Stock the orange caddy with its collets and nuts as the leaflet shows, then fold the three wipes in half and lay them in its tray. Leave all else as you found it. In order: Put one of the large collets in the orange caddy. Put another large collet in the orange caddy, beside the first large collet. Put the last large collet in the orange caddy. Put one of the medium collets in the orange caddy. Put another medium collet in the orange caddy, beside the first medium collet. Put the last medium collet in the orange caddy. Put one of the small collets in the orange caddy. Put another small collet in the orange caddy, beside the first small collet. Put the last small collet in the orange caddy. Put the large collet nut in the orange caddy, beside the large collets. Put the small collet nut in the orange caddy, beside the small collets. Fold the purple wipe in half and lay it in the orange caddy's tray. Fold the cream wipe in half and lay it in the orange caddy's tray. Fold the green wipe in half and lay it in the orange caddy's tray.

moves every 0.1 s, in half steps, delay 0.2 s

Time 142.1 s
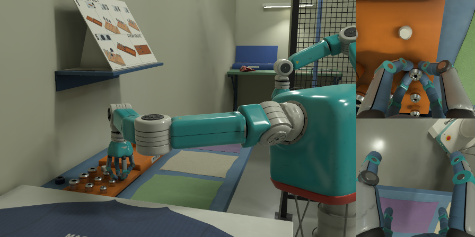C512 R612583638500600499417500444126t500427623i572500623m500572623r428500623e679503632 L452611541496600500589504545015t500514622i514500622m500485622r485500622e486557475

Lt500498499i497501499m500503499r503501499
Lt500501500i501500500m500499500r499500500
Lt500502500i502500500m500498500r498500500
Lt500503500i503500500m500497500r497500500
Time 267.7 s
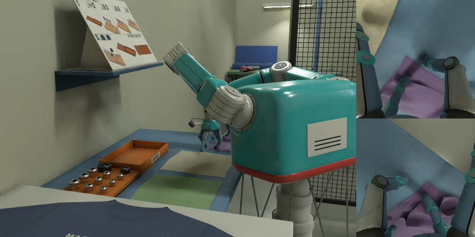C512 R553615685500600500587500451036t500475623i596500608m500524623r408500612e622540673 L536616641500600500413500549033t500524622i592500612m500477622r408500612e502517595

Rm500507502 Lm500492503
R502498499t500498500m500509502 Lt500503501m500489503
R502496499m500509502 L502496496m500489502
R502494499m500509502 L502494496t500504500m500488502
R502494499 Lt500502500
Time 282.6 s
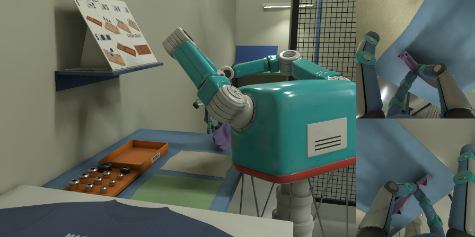C512 R558593684500600499592500461000t500493620i585500617m500505619r425500622e629527674 L539594636500600500408500540000t500507621i575500622m500494620r425500622e503504586

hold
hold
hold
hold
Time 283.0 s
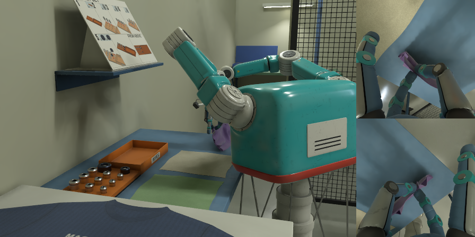C512 R558593684500600499592500461000t500493620i585500617m500504619r425500622e629527674 L539594636500600500408500540000t500507621i575500622m500494620r425500622e503504586

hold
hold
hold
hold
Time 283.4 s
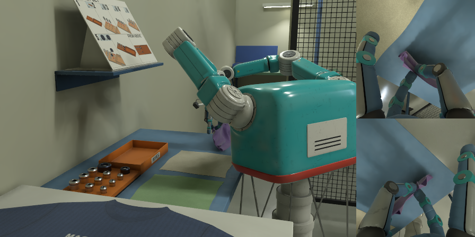C512 R558593684500600499592500461000t500493620i585500617m500504619r425500622e629527674 L539594636500600500408500540000t500507621i575500622m500494620r425500622e503504586

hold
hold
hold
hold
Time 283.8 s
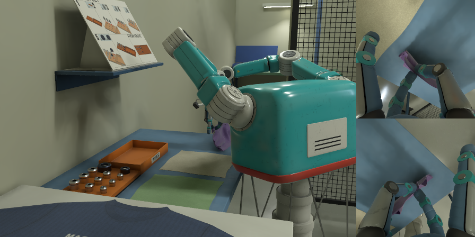C512 R558593684500600499592500461000t500493620i585500617m500504619r425500622e629527674 L539594636500600500408500540000t500507621i575500622m500494620r425500622e503504586

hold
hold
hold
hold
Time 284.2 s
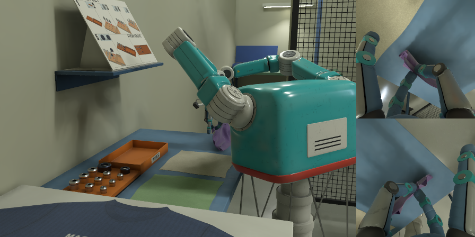C512 R558593684500600499592500461000t500493620i585500617m500504619r425500622e629527674 L539594636500600500408500540000t500507621i575500622m500494620r425500622e503504586

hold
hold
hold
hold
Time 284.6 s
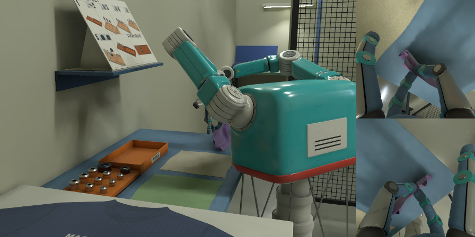C512 R558593684500600499592500461000t500493620i585500617m500504619r425500622e629527674 L539594636500600500408500540000t500507621i575500622m500494620r425500622e503504586

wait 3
R501496497
R501494497 L501494497
R502492499 L501492497
R502490499 L502490499
R502488499 L502488499
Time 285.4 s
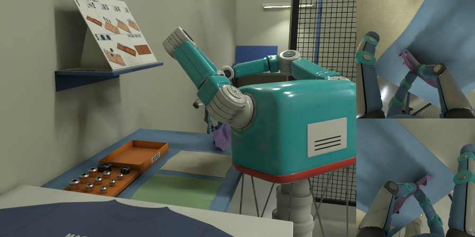C512 R558593684500600499592500461000t500493620i585500617m500504619r425500622e629527674 L539594636500600500408500540000t500507621i575500622m500494620r425500622e502503586

R501484497 L499484498
R501482497 L499482498
R501480497 L501480497
R502478499501500502500 L501478497499498503500
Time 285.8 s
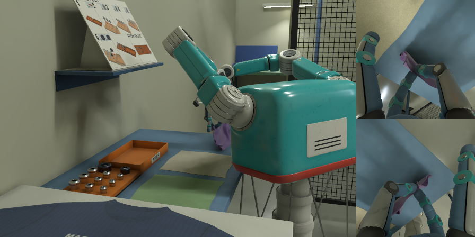C512 R558591684500600499592500461000t500493620i585500617m500504619r425500622e629526673 L539591636500600500408500540000t500507621i575500622m500494620r425500622e502502585

R502476499502500503500 L501476497500498504500
R501474497502500503500 L502476499502500503500
R501474497503500505500 L501474497502500503500
R499474498503500505500 L501474497502500506500
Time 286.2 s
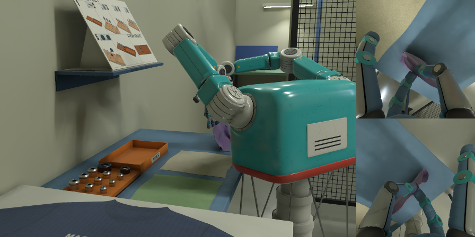C512 R559587684499600500592501461000t500493620i585500617m500504619r425500622e630524673 L539587636499600500408499539000t500507621i575500622m500494620r425500622e503501583

R502474499502500506500 L501474497503500508500
R502474499503500508500 L501474497503500508500
R501474497504500510500 L501476497503500508500
R502474496504500510500 L501474497504502510500
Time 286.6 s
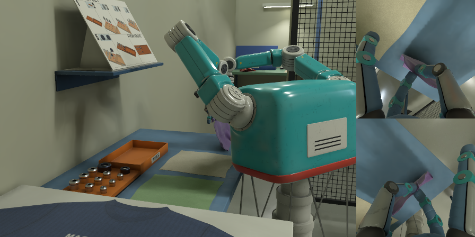C512 R558582684495600502592506461000t500493620i585500617m500504619r425500622e633522673 L539582636495600502408494539000t500507621i575500622m500494620r425500622e505497582

R505474497504502510500 L499474498504502510500
R507474496504504510500 L497474499504504510500
R507474496504508510500e524478497 L494476499506506510500
R508474495505510511500 L493474500506510510500
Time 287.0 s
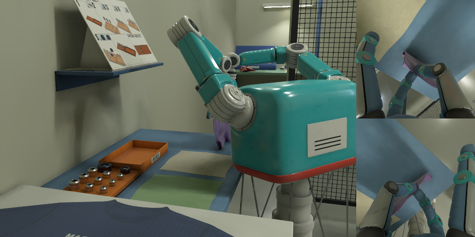C512 R559577684488599505591513460000t500493620i585500617m500504619r425500622e637519673 L539577636488599504409487540000t500507621i575500622m500494620r425500622e507494580

R509474492506510510500 L491474501505510511500
R511476491506510510500 L491476501505512511500
R511476491505512511500 L489476502508514512500
R512474490506514510500 L488474500508514512500
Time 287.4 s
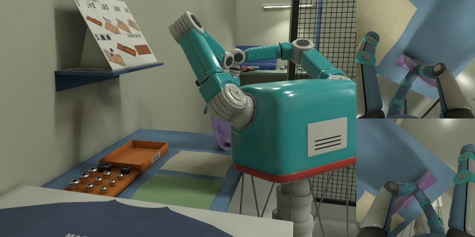C512 R560572683481598510587522455000t500493620i585500617m500504619r425500622e642514672 L537572636481598509413479545000t500507621i575500622m500494620r425500622e509491577

R512472485508516512500 L488474500508514512500
R512474485506516510500 L487476501506516510500
R512476485506516510500 L485476502506516510500
R511476484508516509500 L484474501508516509500
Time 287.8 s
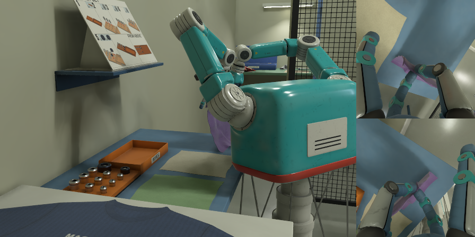C512 R562567681474595517579531448000t500493620i585500617m500505619r425500622e648510671 L534567637474595517421469552000t500507621i575500622m500494620r425500622e510488574

R510474482508516509500 L486474500509516511500
R509474480508518509500 L486476500508518509500
R509476480508518509500 L485476502508518509500
R509476480508516509500 L485476502508516509500e495492477
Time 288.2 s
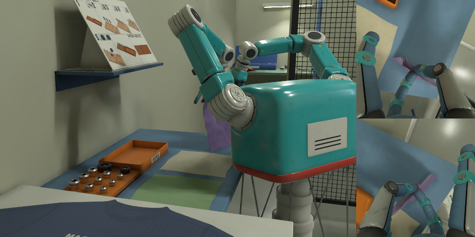C512 R564562678470592525570540440000t500493620i585500617m500505619r425500622e652506669 L530562638470592526430460560000t500507621i575500622m500494620r425500622e508486569

R508476479507516507500 L487476501507516507500e495492477
R506476480507516507500 L488476500507516507500
R504478481508514505500 L487478501509514506500
R505480482508514505500 L487480501508514505500
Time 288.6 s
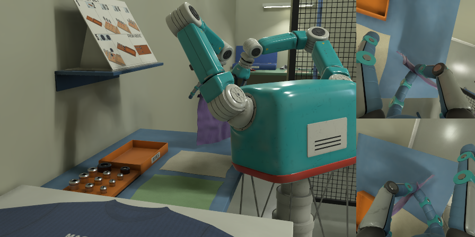C512 R566557674468588535559548435000t500493620i585500617m500505619r425500622e654502665 L527557639468588535441453566000t500507621i575500622m500494620r425500622e506484564

R505480482506514506500 L489482502506514506500
R505482485505512504500 L492482503505512504500
R505484485507510503500 L494484502505510504500
R504488488504508502500 L494488502507508503500
